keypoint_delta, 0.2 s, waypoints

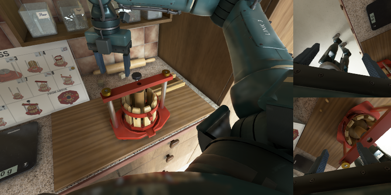R -101 243 369, -1 100 0, 98 1 -20, 72. L -377 166 -55, 0 100 0, 21 0 98, 110. Base. Head -38 45. Camera 1410, 0 70 71, 100 0 0

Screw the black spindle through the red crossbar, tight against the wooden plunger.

R512521549499500489502501516 L500500500
